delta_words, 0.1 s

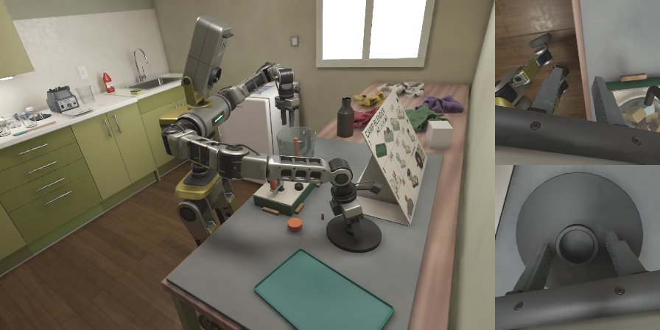R 252 607 670, 24 97 2, 7 0 -100, 67. L 131 460 1222, 0 100 0, 57 0 -82, 39. Base. Camera 1589, -5 47 88, 99 12 0

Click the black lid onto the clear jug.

R right 1 down 1 tipaway 0 L right 0 B500500500
